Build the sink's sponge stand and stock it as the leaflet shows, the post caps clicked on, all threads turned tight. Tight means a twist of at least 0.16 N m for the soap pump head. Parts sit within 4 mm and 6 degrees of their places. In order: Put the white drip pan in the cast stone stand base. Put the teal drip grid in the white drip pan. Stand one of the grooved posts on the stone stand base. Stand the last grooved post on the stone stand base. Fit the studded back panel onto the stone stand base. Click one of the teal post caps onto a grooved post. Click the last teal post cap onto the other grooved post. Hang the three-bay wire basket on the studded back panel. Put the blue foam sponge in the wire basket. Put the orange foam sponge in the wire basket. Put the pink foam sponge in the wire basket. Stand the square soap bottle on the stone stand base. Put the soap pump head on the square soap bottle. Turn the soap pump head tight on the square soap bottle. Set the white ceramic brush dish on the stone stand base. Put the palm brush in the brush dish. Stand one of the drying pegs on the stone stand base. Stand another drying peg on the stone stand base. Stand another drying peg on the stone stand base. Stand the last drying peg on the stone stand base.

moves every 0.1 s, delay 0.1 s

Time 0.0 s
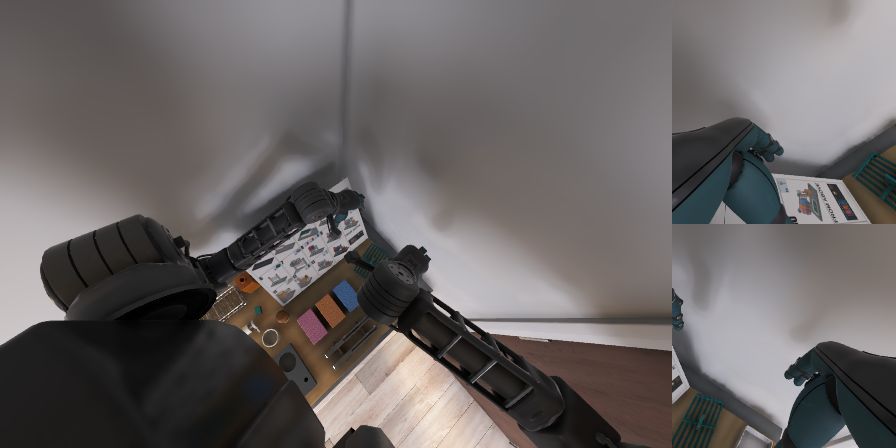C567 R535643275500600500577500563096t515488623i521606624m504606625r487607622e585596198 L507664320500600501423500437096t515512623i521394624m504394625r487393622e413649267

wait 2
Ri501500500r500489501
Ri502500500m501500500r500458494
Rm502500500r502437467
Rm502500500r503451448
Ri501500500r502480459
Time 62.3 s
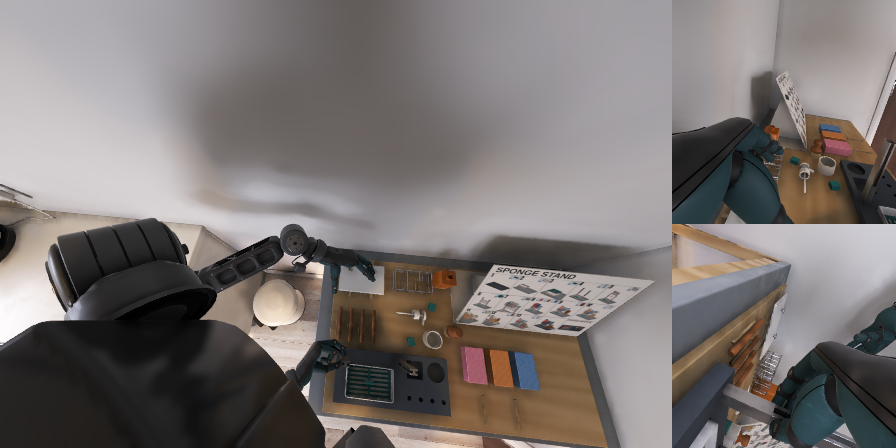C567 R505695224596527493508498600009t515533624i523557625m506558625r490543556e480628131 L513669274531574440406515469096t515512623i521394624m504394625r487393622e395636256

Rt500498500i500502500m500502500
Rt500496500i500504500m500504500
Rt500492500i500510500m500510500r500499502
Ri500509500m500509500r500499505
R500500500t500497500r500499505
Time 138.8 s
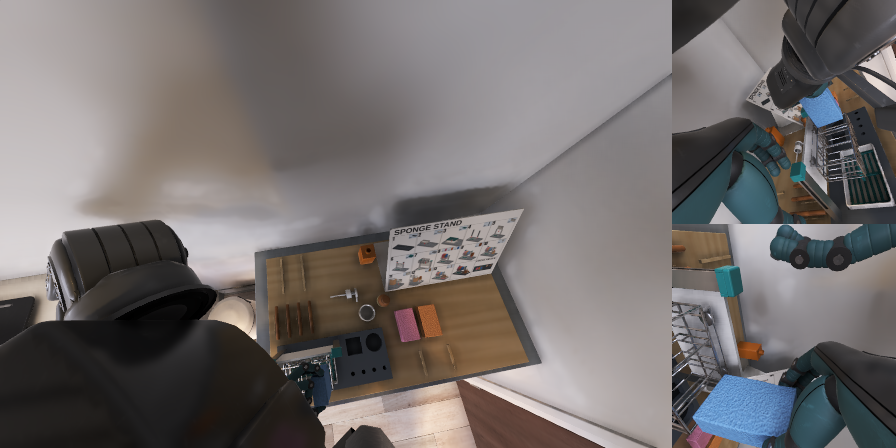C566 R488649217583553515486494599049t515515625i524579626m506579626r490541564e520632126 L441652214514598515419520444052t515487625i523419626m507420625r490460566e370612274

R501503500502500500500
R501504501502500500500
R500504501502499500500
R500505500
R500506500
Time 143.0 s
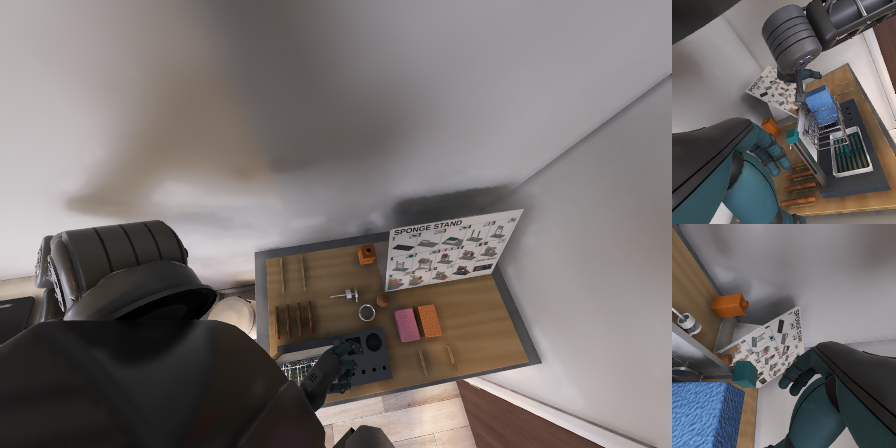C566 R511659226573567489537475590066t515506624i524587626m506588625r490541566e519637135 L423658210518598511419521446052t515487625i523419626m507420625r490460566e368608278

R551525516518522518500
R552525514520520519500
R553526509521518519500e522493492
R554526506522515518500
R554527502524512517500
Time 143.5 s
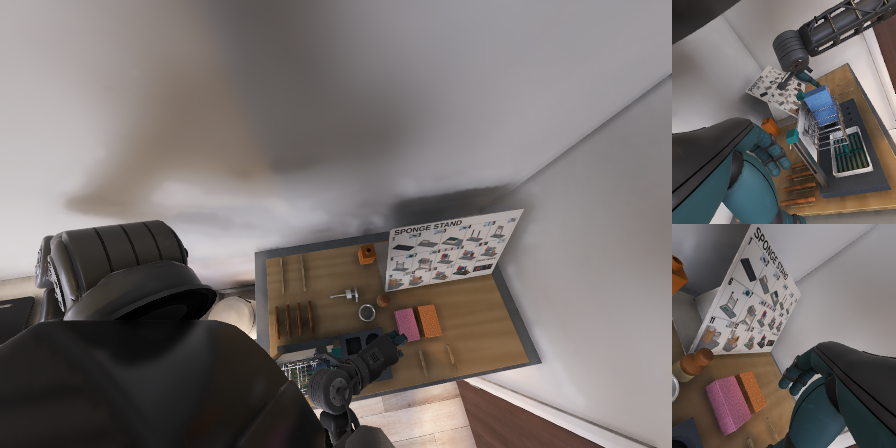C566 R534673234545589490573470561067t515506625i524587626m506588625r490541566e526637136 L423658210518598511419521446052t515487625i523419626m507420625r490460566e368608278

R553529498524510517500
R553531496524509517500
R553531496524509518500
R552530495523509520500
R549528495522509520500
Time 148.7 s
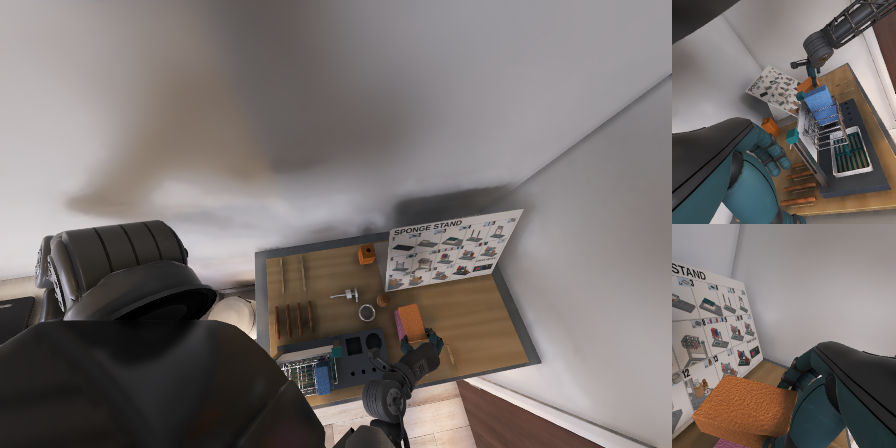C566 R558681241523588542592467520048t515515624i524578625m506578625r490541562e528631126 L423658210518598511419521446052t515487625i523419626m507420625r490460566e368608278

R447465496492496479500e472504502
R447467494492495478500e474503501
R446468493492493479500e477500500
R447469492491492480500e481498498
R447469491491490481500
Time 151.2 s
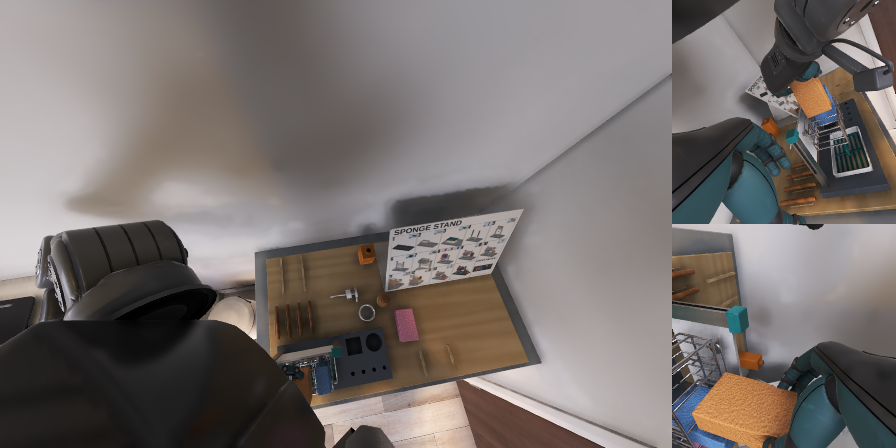C566 R477649215584552516484496599048t515515624i524578625m506578625r490541562e495615111 L423658210518598511419521446052t515487625i523419626m507420625r490460566e368608278

R499506497505498495500
R499506497505498495500
R499506498
R500506500501500499500
R500506501
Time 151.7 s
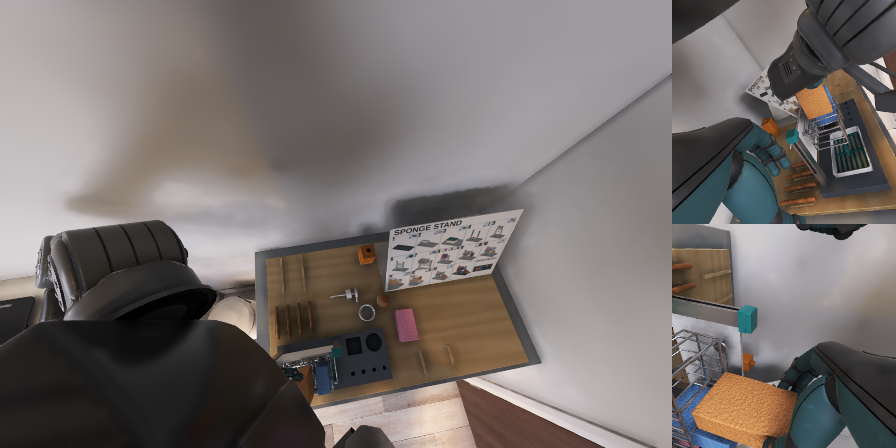C566 R477652214587544522480490598048t515515624i524578625m506578625r490541562e498617112 L423658210518598511419521446052t515487625i523419626m507420625r490460566e368608278

R500507501
R500511500
R500516501
R500518501
R499518501
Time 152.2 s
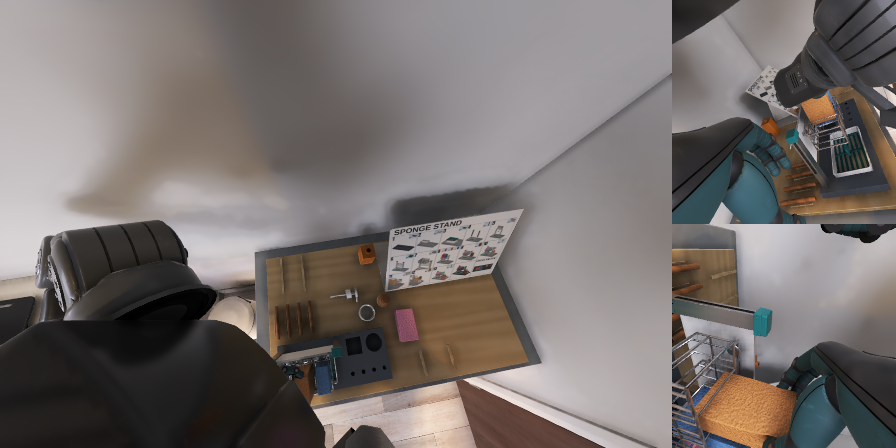C566 R477656215587544522481490598048t515515624i524578625m506578625r490541562e498619113 L423658210518598511419521446052t515487625i523419626m507420625r490460566e368608278

R499518501
R500517501
R500512501
R500507500
R499505500
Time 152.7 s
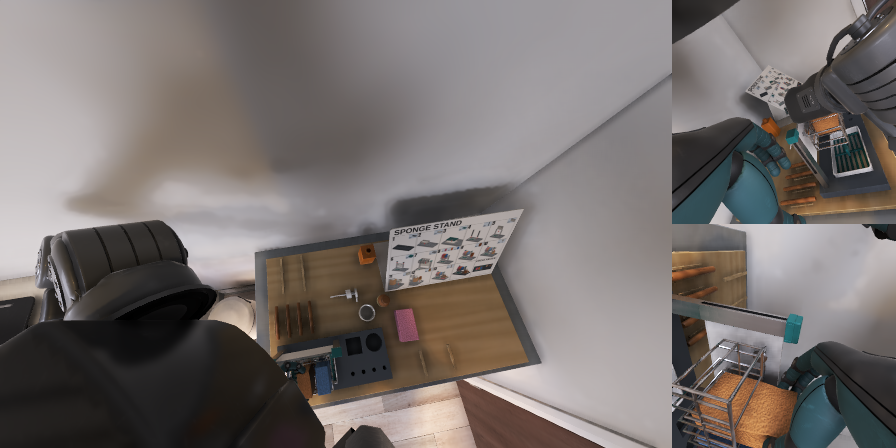C566 R477666215587544522481490598048t515515624i524578625m506578625r490541562e498622116 L423658210518598511419521446052t515487625i523419626m507420625r490460566e368608278

R500504500
hold
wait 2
Rt500502500i500499500m500499500
Rt500497501i500504501m500504501r500500502
Rt500492500i500509500m500509500r500500504
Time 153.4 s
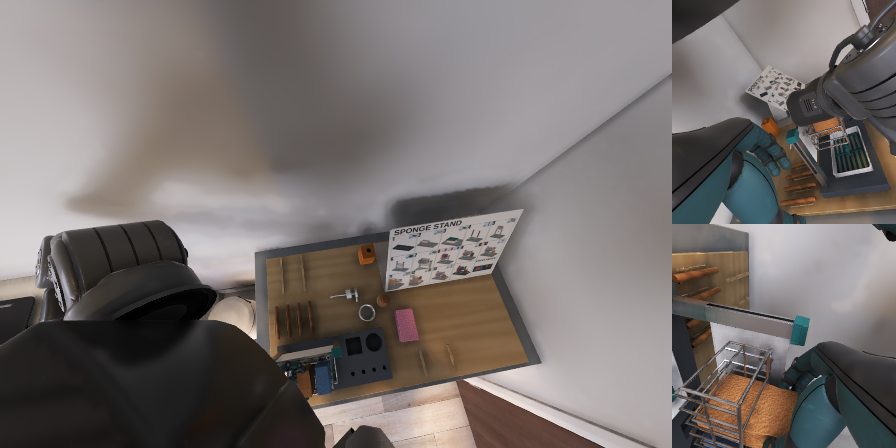C566 R476667215587544522481490598048t515515624i524578625m506578625r490541562e498622116 L423658210518598511419521446052t515487625i523419626m507420625r490460566e368608278

Rt501492500i500509500m500509500
Rt501494500i500506500m500506500
hold
Rt500499500
hold
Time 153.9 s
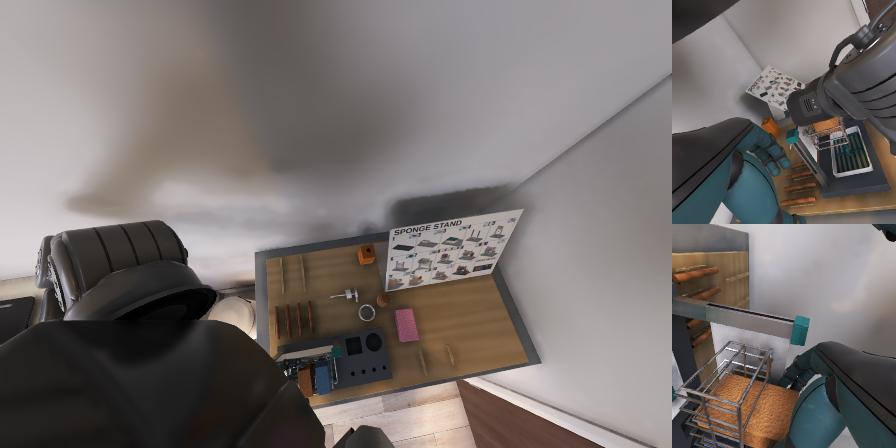C566 R476667215587544522481490598068t515505625i524588625m506588626r490541566e498622116 L423658210518598511419521446052t515487625i523419626m507420625r490460566e368608278

hold
hold
R490493499
R481486497
R482481495500502501500
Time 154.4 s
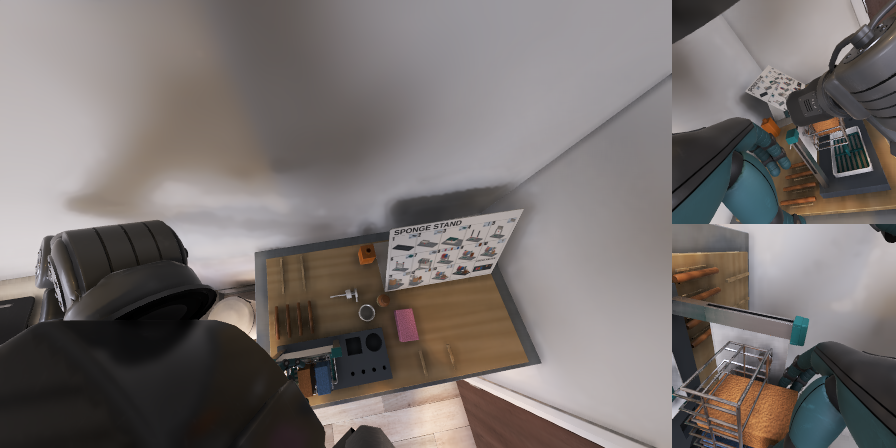C566 R475666215587544522481490598068t515505624i524588625m506588626r490541566e497622116 L423658210518598511419521446052t515487625i523419626m507420625r490460566e368608278

R493478496501505502500t500501500m500499500
R513474502504511506500
R532473508507517509500
R547480514510521511500
R554489518512523511500
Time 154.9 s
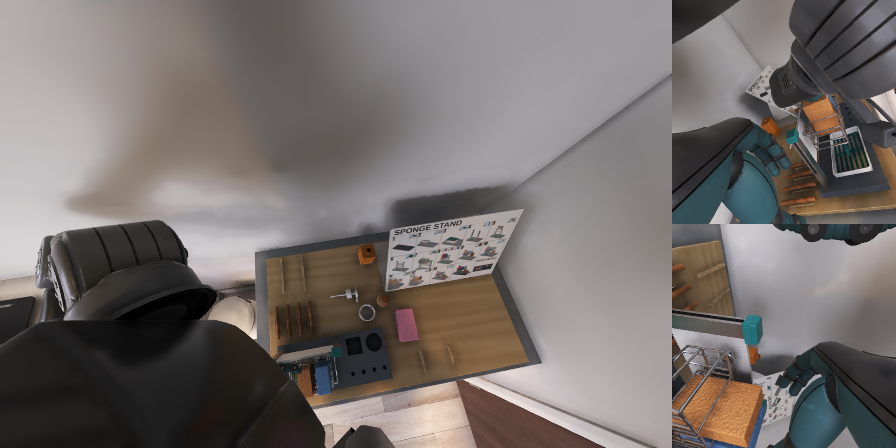C566 R477655215586550511497484599067t515506624i524588625m506588626r490541566e493619115 L423658210518598511419521446052t515487625i523419626m507420625r490460566e368608278

R556497520514524512500
R556502520517523512500
R552511518520522514500
R549520516522520515500
R544526513523518516500
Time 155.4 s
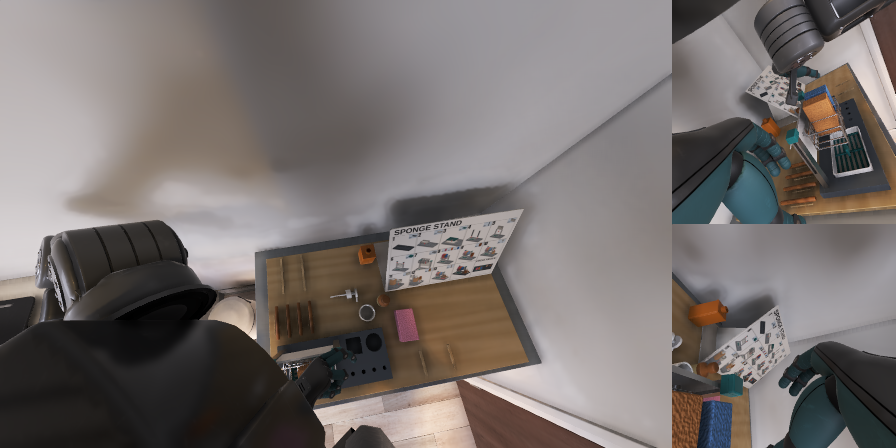C566 R505655224572569495542462583067t515506624i524588625m506588626r490541566e494625121 L423658210518598511419521446052t515487625i523419626m507420625r490460566e368608278

R541530510524515517500
R539530507524512519500
R539528504525509520500
R539526500524506520500
R539526497523504520500
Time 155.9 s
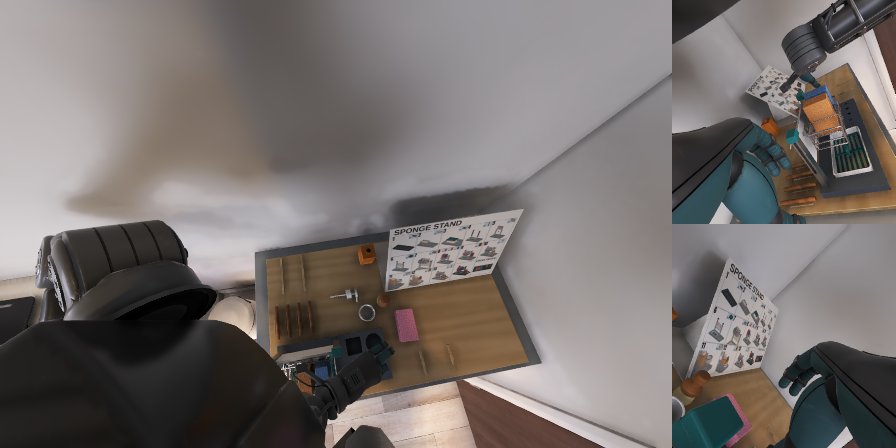C566 R526670230546588513574454548067t515506624i524588625m506588626r490541566e505628122 L423658210518598511419521446052t515487625i523419626m507420625r490460566e368608278

R537527496522503520500
R536530497521503519500
R536532497520503518500
R537534498519504519500
R538535497518504521500
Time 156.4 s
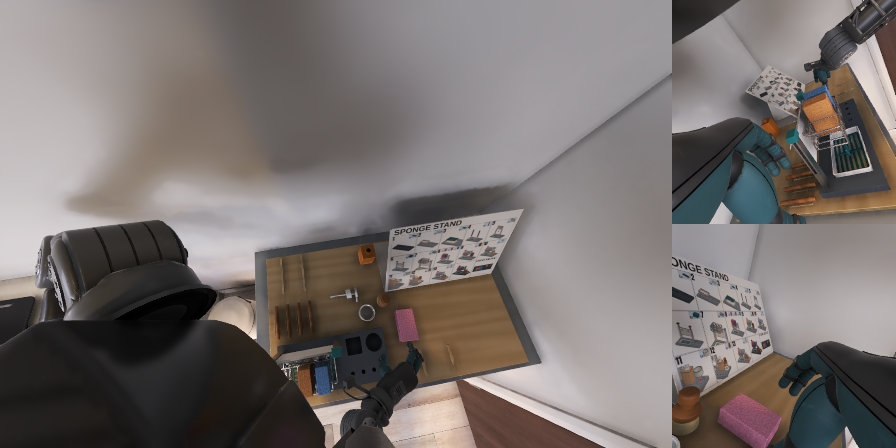C566 R543684230519588544590467529067t515506624i524588625m506588626r490541566e523622114 L423658210518598511419521446052t515487625i523419626m507420625r490460566e368608279

R539535497517505522500
R533529497514504520500
R524521498510503516500
R513511499505502509500
hold
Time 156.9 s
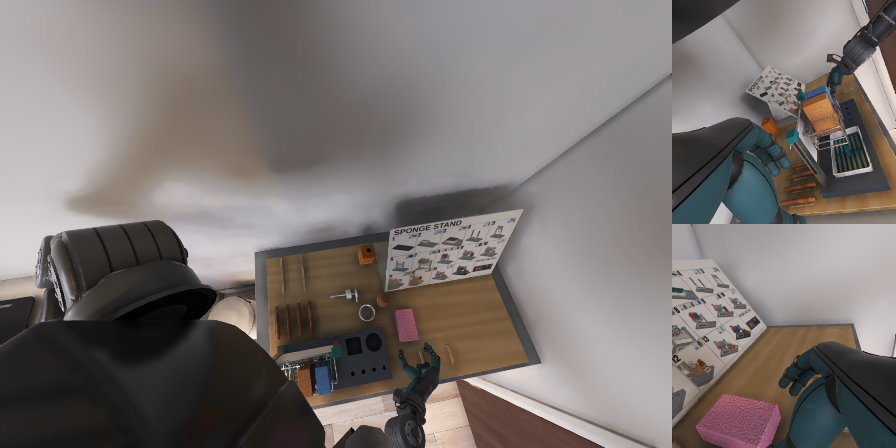C566 R561701230491572569599497516067t515506624i524588625m506588626r490541566e531622115 L423658210518598511419521446052t515487625i523419626m507420625r490460566e368608278

R500501500500500501500
hold
hold
hold
R497508510500502499500e496511510
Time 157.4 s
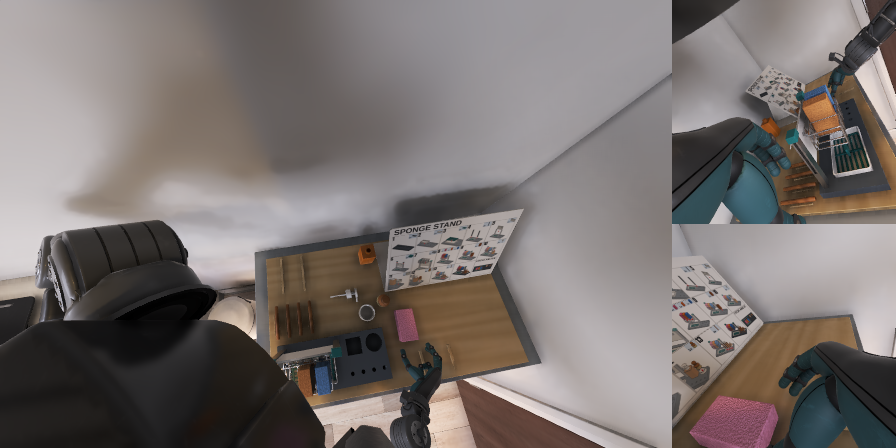C566 R563702230489571570599500515067t515506624i524588625m506588626r490541566e531622116 L423658210518598511419521446052t515487625i523419626m507420625r490460566e368608278

R494517520500503500500
R492520524500503500500
R496517518
R498510510
hold
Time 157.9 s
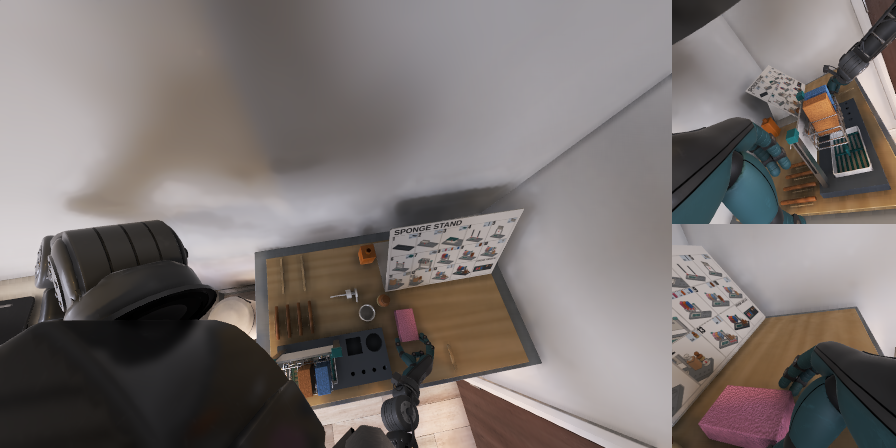C566 R560709238492571570599500511067t515506624i524588625m506588626r490541566e527630124 L423658210518598511418521446052t515487625i523419626m507420625r490460566e368608278

hold
Rt500506500i500494500m500495500
Rt500510500i500490500
Rt500504500i500495500m500495500
Rt500504500i500495500m500495500
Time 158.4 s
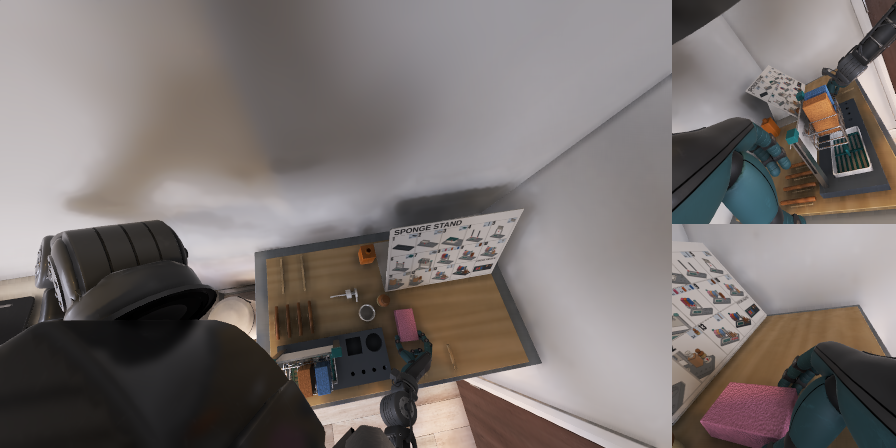C566 R560710239492571570599500512061t515509625i524585626m506585626r490541566e526630125 L423658210518598511419521446052t515487625i523419626m507420625r490460566e368608278

Rt500499500i500499500m500499500
Rt500503500i500498500m500499500r500500499
Rt500504500i500498500m500499500r500500497
hold
Ri499497500r500500498
Rt500504499m500498499r500500498
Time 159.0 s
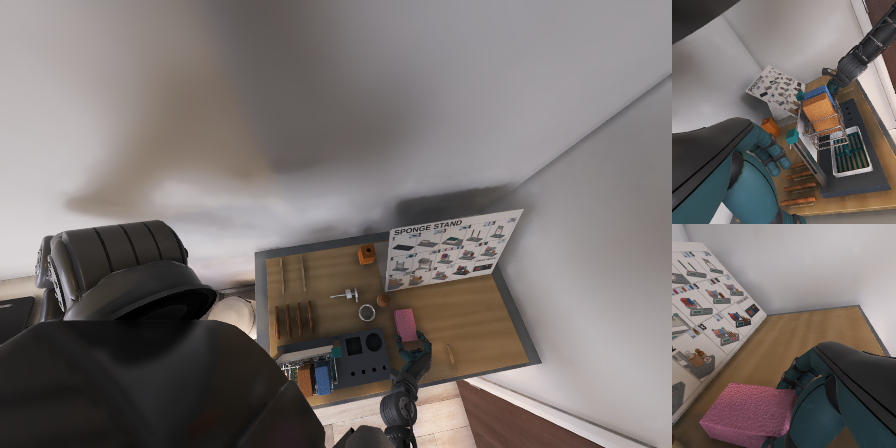C566 R560710239492571570599500512052t515513625i524579626m506581626r490541563e527630125 L423658210518598511419521446052t515487625i523419626m507420625r490460566e368608278

Rm500497499
Ri500498500
R500499500t500503500i500497500
R499487500m500498500
R497473500499500499500
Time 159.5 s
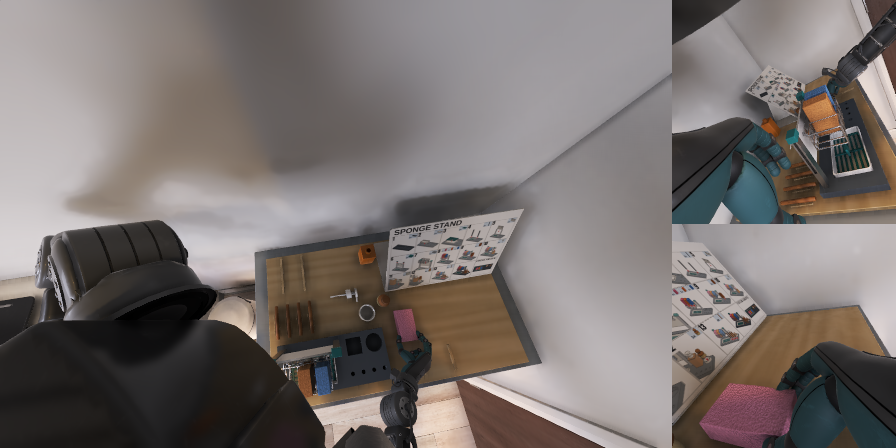C566 R560709239492571570599500512049t515515624i523578626m506579625r490541561e527630125 L423658210518598511419521446052t515487625i523419626m507420625r490460566e368608278

R489461500492499493500t500504500m500498500e511488488
R477456500486498486500m500498500e506492491
R467454503482498481500e493500498
R461454505481498479500t500503500e481508506
R458454508482497479500r500500501
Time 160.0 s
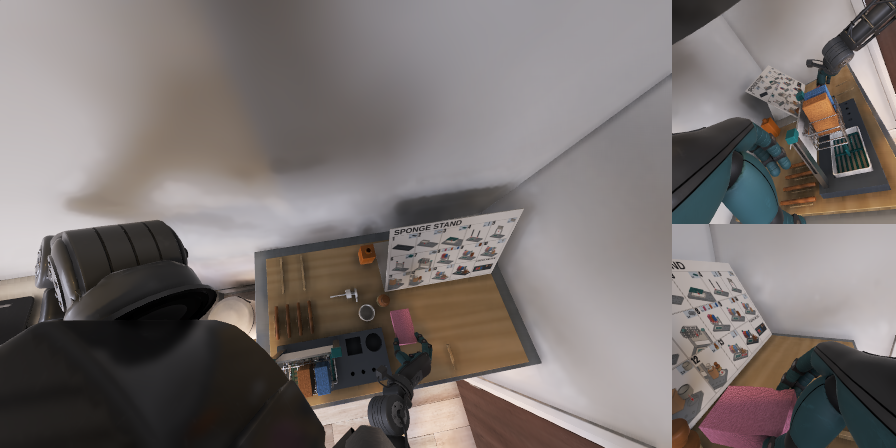C566 R552690238504582557598485515047t515515624i523577626m506579625r490541561e528627120 L423658210518598511419521446052t515487625i523419626m507420625r490460566e368608279

R456456508483497478500t500502500
R454457507486496477500r500500502
R453459506489495477500
R454459502491494479500
R454460498493492480500r500500501e481501504
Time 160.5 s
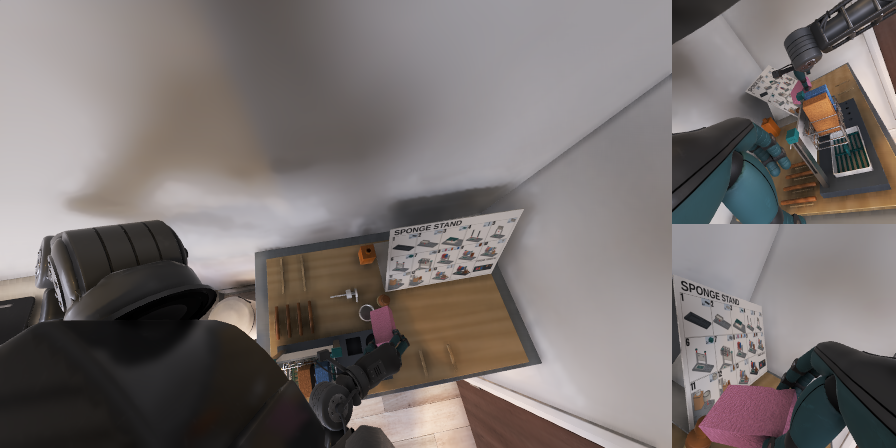C566 R530667240537587534584453529048t515515624i523577626m506578625r490541563e512633127 L423658210518598511418521446052t515487625i523419626m507420625r490460566e368608278

R452462494494489481500t500502500m500499500e489497497
R451465491495486482500e494494492
R448471486495483482500
R446477482494480483500
R445483477493478484500
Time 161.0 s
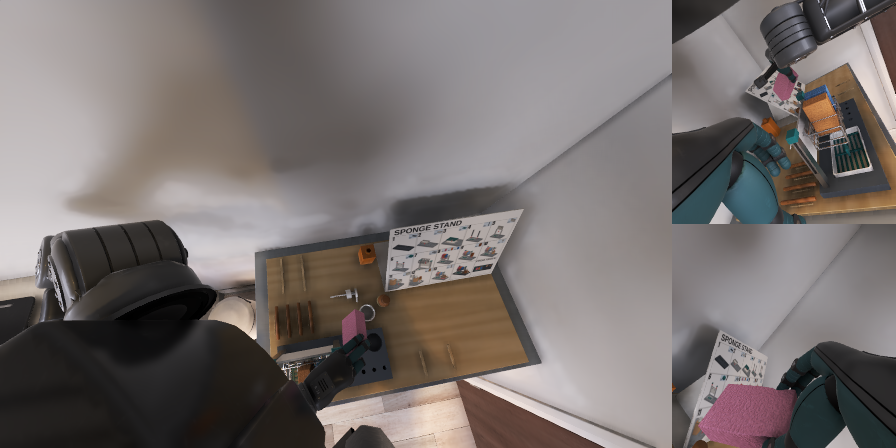C566 R506647236558574534556434550049t515514625i523577626m506579626r490541564e506631125 L423658210518598511419521446052t515487625i523419626m507420625r490460566e368608278

R446487474491477487500
R446489474488479490500
R447488476486481492500
R451489477482483492500
R458491477478485491500
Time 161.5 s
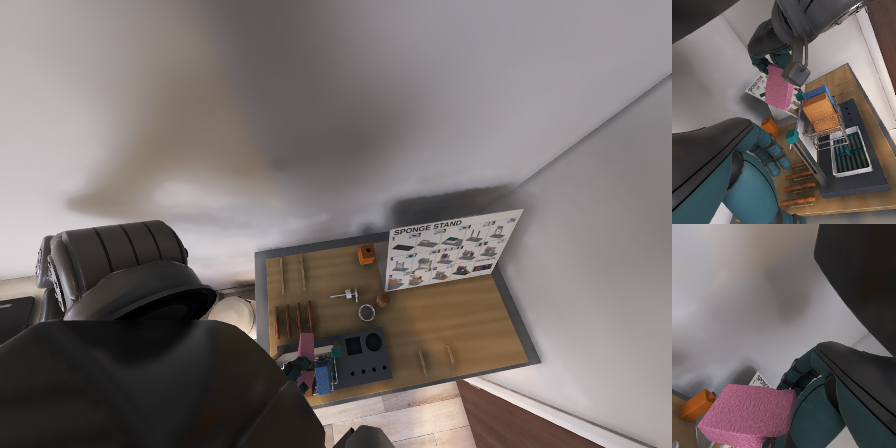C566 R478639224558569543517438576049t515514625i523577626m506579626r490541564e506622115 L423658210518598511418521446052t515487625i523419626m507420625r490460566e368608279

R472499481475488488500
R486509486473490486500
R497516491474491486500
R502518495476492489500
R504521498483494493500
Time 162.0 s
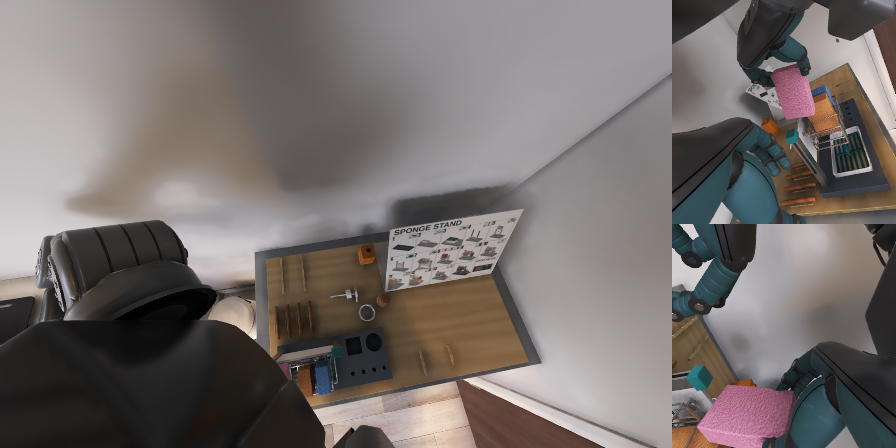C566 R465640214565571527491472596049t515514625i523577626m506579626r490541564e495613109 L423658210518598511419521446052t515487625i523419626m507420625r490460566e368608278

R503523500490497496500
R502516500495499498500
R501506500
hold
R500500500
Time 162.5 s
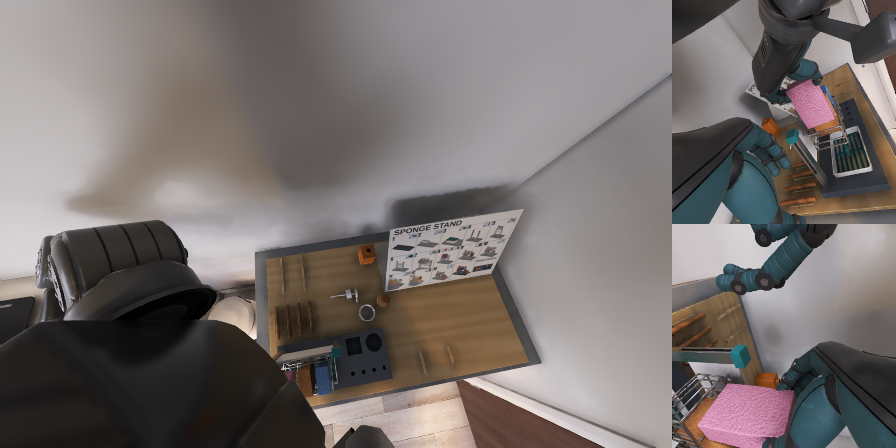C566 R467649213571569516482496598049t515514625i523577626m506579626r490541564e492612109 L423658210518598511419521446052t515487625i523419626m507420625r490460566e368608278

hold
hold
R500501500501500500500
R500503500502501500500
R500504500503502500500
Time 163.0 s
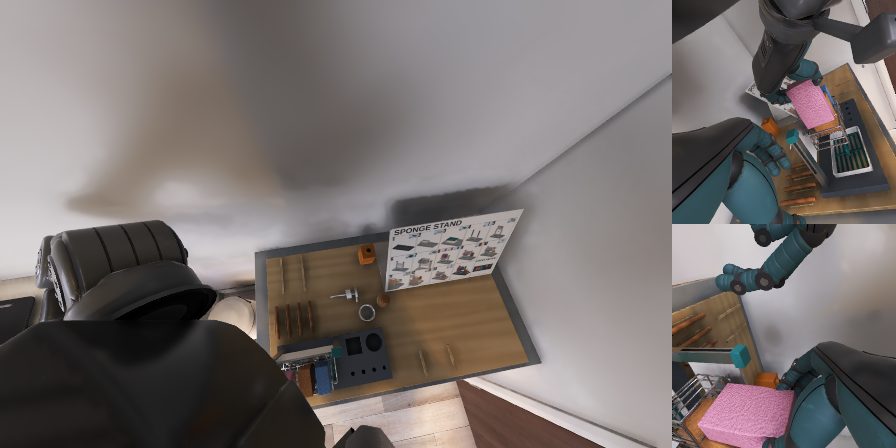C566 R467649213570569516482495598049t515514625i523577626m506579626r490541564e493613109 L423658210518598511419521446052t515487625i523419626m507420625r490460566e368608278

R499504500503502500500
R499505500
R500506500
R500506500
R500507500
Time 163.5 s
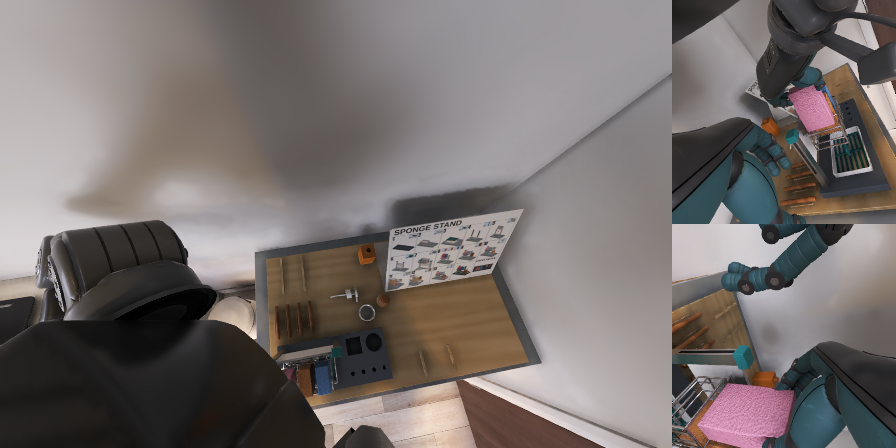C566 R467652213571569517485492598049t515514625i523577626m506579626r490541564e493614110 L423658210518598511419521446052t515487625i523419626m507420625r490460566e368608278

R500511500
R500516501
R500518502
R499518502
R499518501
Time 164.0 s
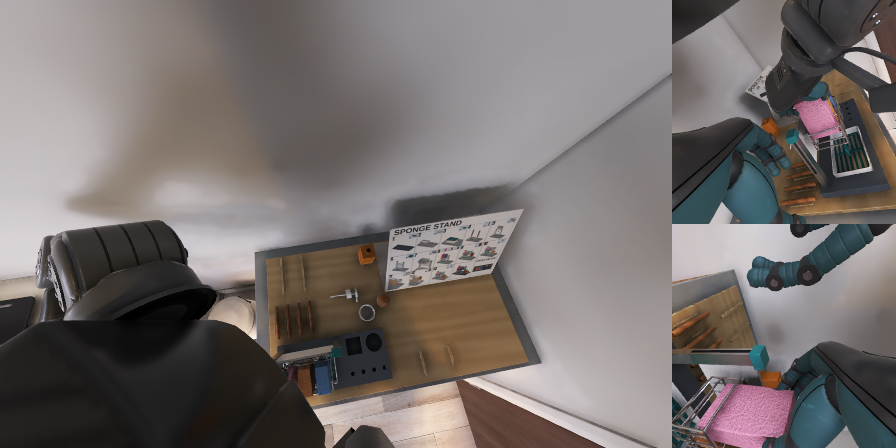C566 R467659214571568517485492598049t515514625i523577626m506579626r490541564e494616111 L423658210518598511419521446052t515487625i523419626m507420625r490460566e368608278

R499517501
R500512501
R500507500
R500504500
R500504500
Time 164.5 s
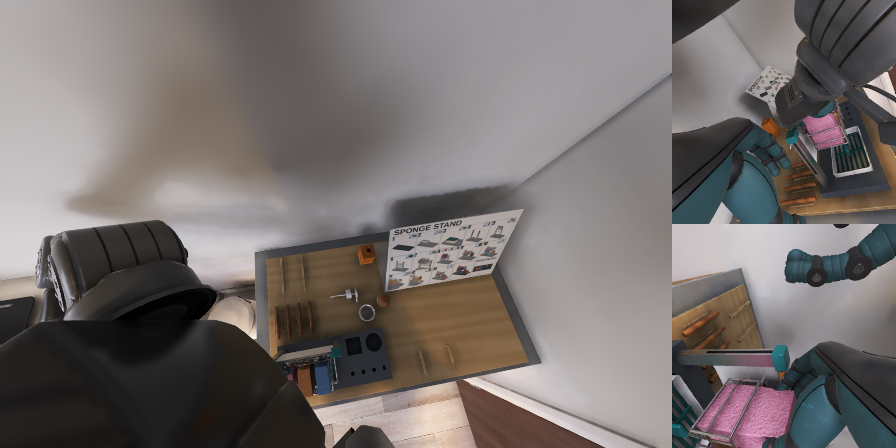C566 R466666214571569517485492598049t515514625i523577626m506579626r490541564e495618113 L423658210518598511419521446052t515487625i523419626m507420625r490460566e368608278

R500503500
hold
hold
hold
hold
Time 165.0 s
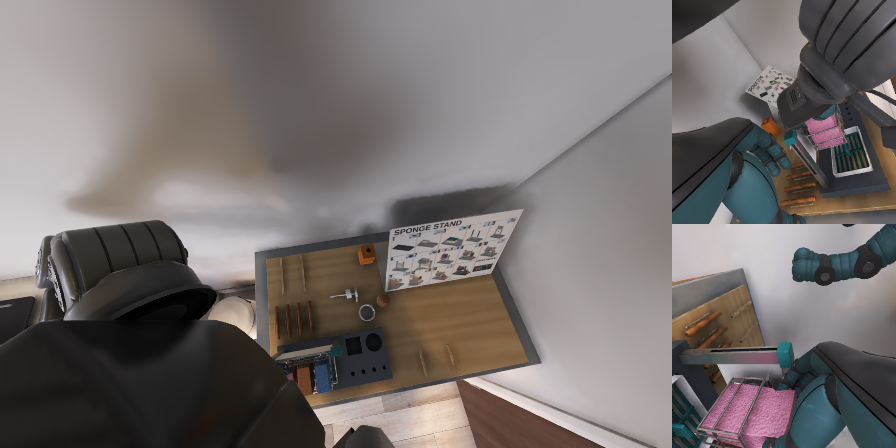C566 R466667214571569517485492598049t515514625i523577626m506579626r490541564e495618113 L423658210518598511419521446052t515487625i523419626m507420625r490460566e368608278

Rt500501500i501501500m500501500r500500501
Rt500496500i501506500m500505500
Rt500492500i500511500m500508500r500500502
Rt501493500i500510500m500508500
Rt501495499i500508499
Rt500498500i500503500m500502500
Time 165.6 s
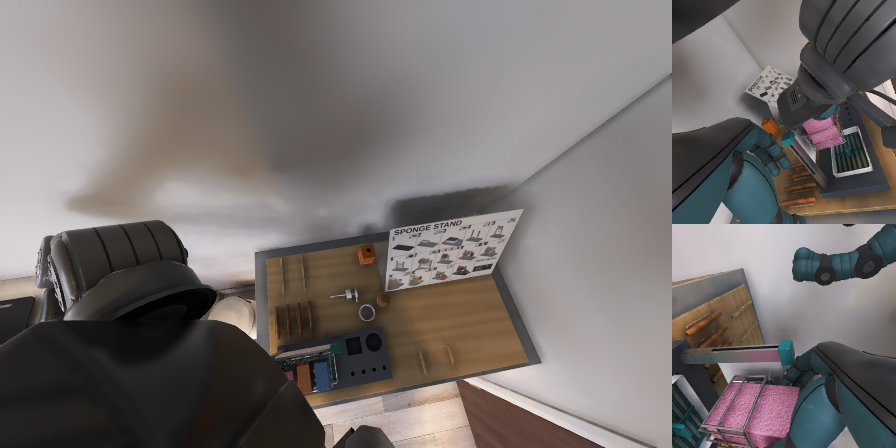C566 R466667214571569517485492598066t515507625i524587626m506588626r490541566e495618113 L423658210518598511419521446052t515487625i523419626m507420625r490460566e368608278

Rt500499500i500502500
hold
Ri500500499
hold
R499499500i500500499
R494494499 L495504498500501502500
R487486498 L489508496500502505500e501502500
R484480497500501500500 L486509495499502506500
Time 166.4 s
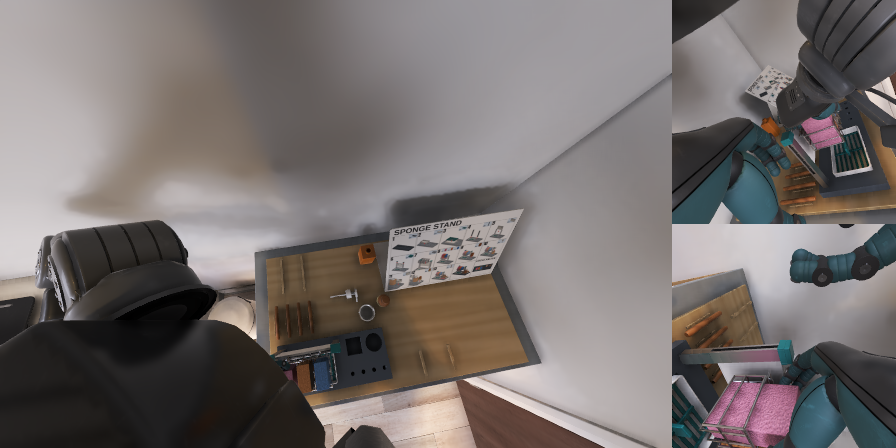C566 R466666214571569517485492598069t515505624i523588625m506589626r490541566e494618113 L423658210517598511418521446052t515487625i523419626m507420625r490460566e368608278

R488478497501503501500i500500501 L487508497499502505500
R505476501505510502500 L491505499500501503500
R525476506509517502500
R541480511513521503500i500499500
R550485514515523503500
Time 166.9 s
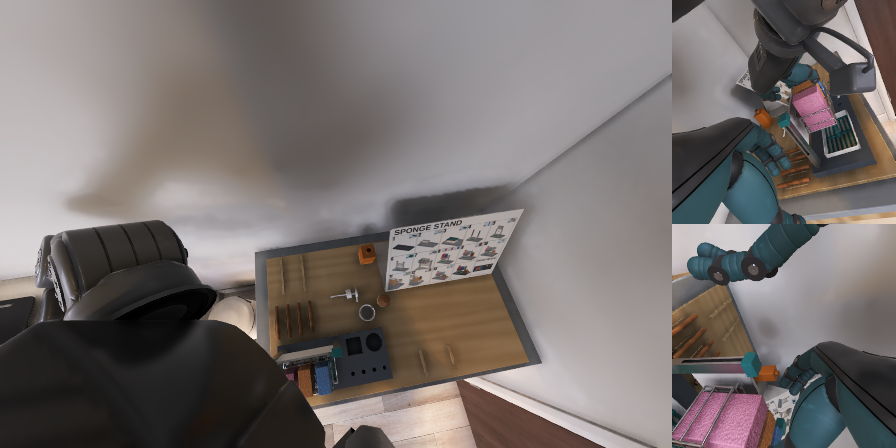C566 R466654214571570512498485599069t515505624i523589626m506589626r490541566e490616113 L417662209511599510416515448052t515487625i523419626m507420625r490460566e368608279

R554490515517524503500
R554493515519524503500
R555497514520524503500
R555502512521524503500
R553511508521524506500
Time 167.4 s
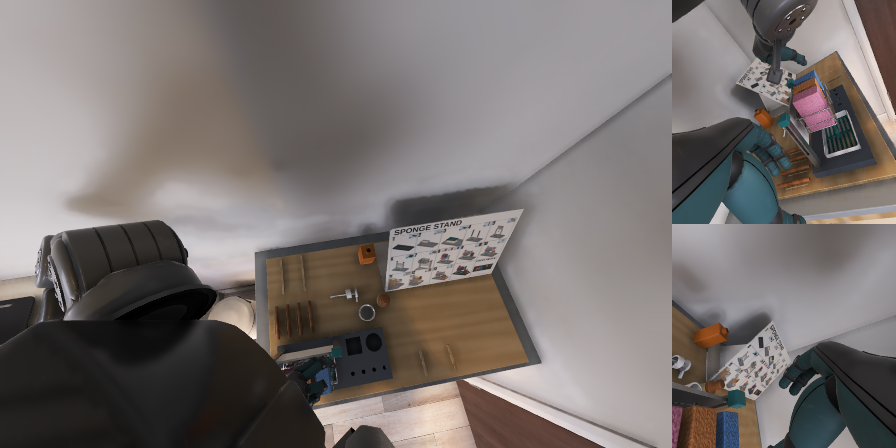C566 R493649221569572504540457581068t515505624i523588625m506589626r490541566e493622118 L417662209511599510416514448052t515487625i523419626m507420625r490460566e368608279

R550520504521523509500
R548527502520522512500
R546531501518521514500
R538527501513518513500
R528521500509514510500
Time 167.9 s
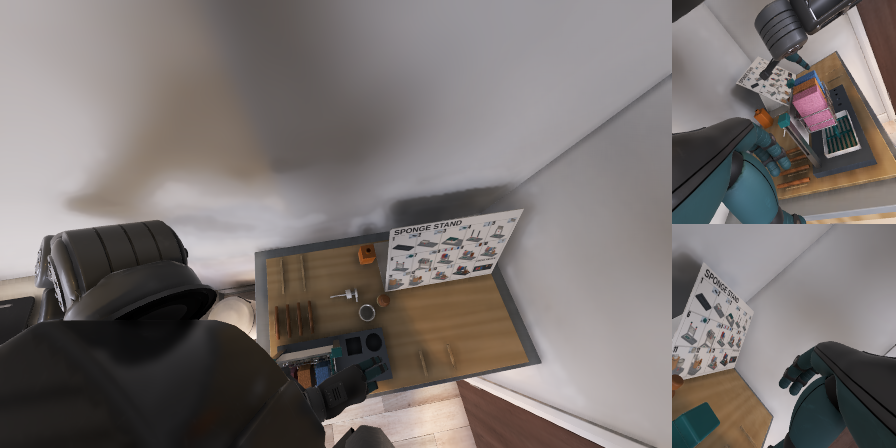C566 R517659223559581505572445542068t515505624i523588625m506589626r490541566e499628123 L417662209511599510416515448052t515487625i523419626m507420625r490460566e368608279

R516512500505508506500
hold
hold
hold
hold
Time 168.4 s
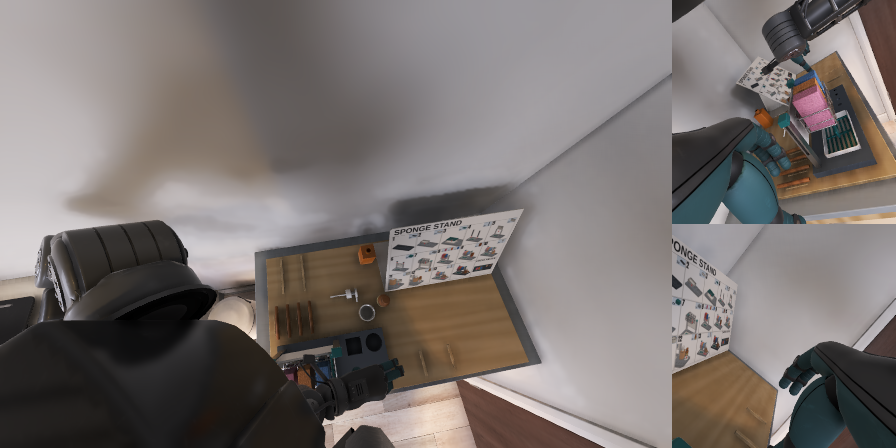C566 R527666224549587505584451522068t515505624i523588625m506589626r490541566e499630125 L417662209511599510416514448052t515487625i523419626m507420625r490460566e368608279

B500500502
B501499508
B503498515
B505497523
B506496529
B507495536
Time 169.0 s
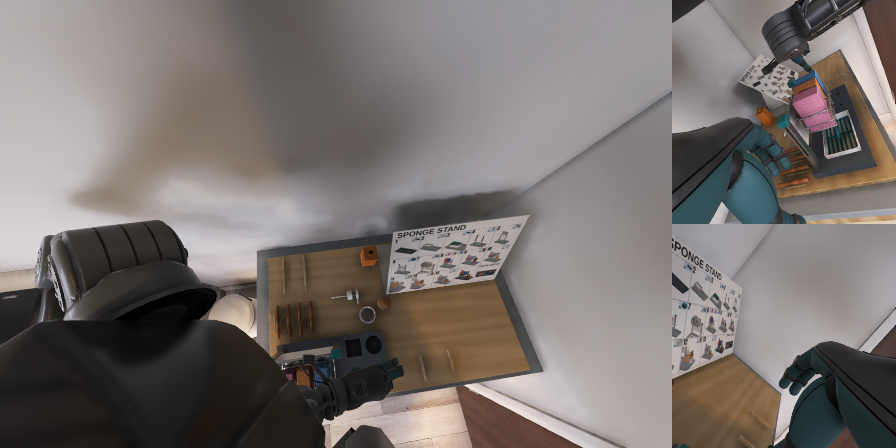C566 R527666224549587506584451524068t515505624i523588625m506589626r490541566e500629125 L418662208511599511416515448052t515487625i523419626m507420625r490460566e367608278

B509494542
B511493549
B512491554
B513489560
B514488565
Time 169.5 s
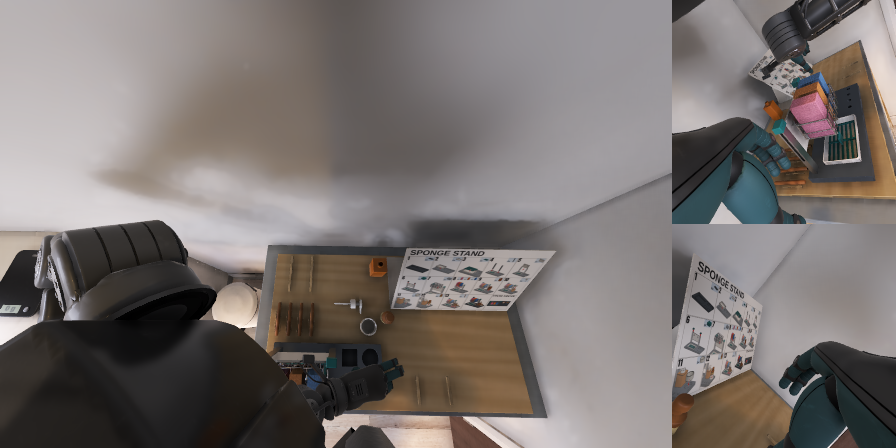C567 R528670224549587506584451524068t515505624i523588625m506589626r490541566e502634124 L419666207510599511416515447052t515487625i523419626m507420625r490460566e368612276

B515486569
B515484573
B515482577
B515480580
B514478582
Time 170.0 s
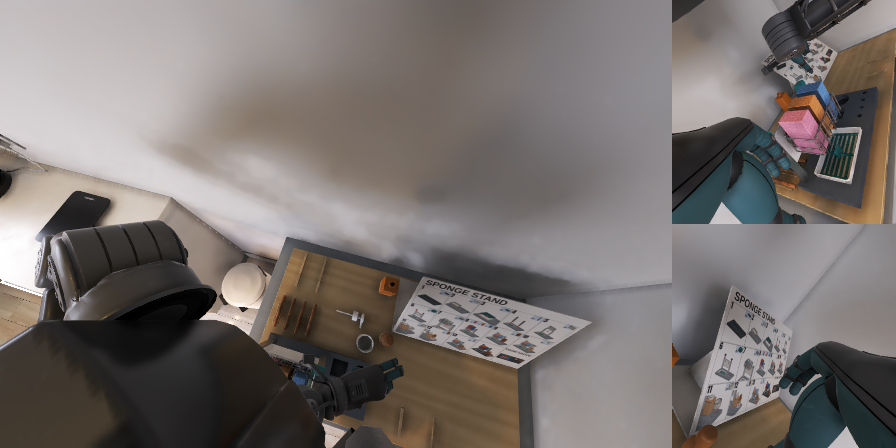C567 R527670221549587505584451522068t515505624i523588625m506589626r490541566e502634123 L417666207511599510415515449052t515487625i523419626m507420625r490460566e368612274

B514476584
B513475586
B511473587
B509473587
B508473587
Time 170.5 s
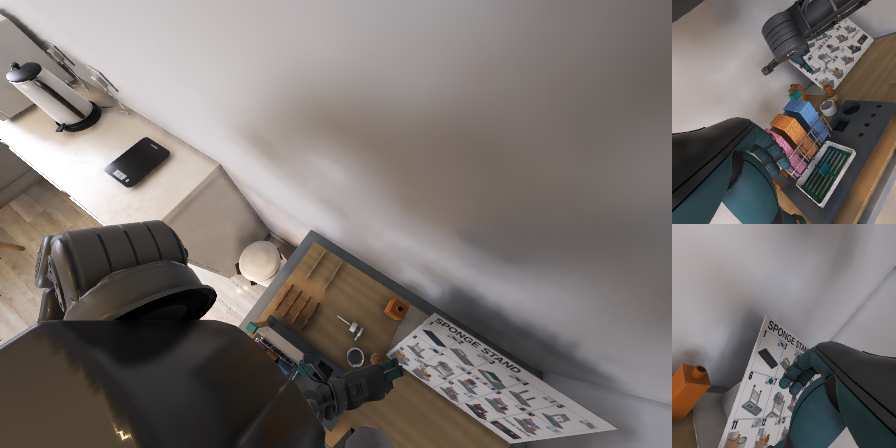C568 R533671221549587505584451522068t515505624i523588625m506589626r490541566e508634123 L423666207511599510415515449052t515487625i523419626m507420625r490460566e373613273

B506473586
B504473584
B502473582
B500475579
B499477576
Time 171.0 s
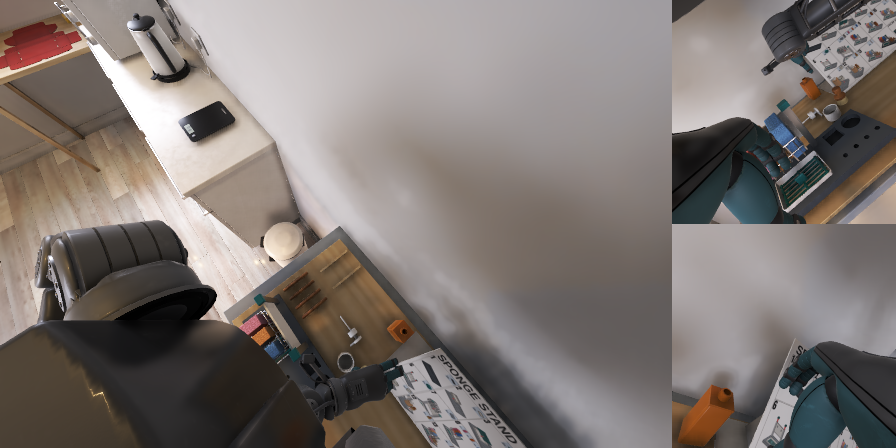C568 R533671222549587506584451525068t515505624i523588625m506589626r490541566e507634123 L424666205510599511417515447052t515487625i523419626m507420625r490460566e373613273

B498478573
B497480569
B496482564
B496484559
B496486553
